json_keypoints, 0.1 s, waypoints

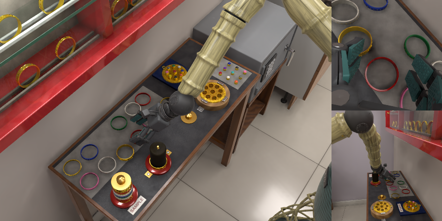R 833 -66 52, 65 25 -72, 36 -93 0, 80. Base. Camera 479 608 1193, 20 -56 -80, -94 -34 0
{"arm": {"points": [754.8, -95.8, 137.9, 814.6, -19.0, 51.6, 850.9, -112.5, 51.9]}, "base": [0.0, 0.0, 0.000]}

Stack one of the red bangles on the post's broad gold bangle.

{"arm": {"points": [755.0, -97.4, 119.6, 815.5, -20.9, 33.5, 851.4, -114.4, 34.0]}, "base": [0.1, 0.0, 0.001]}
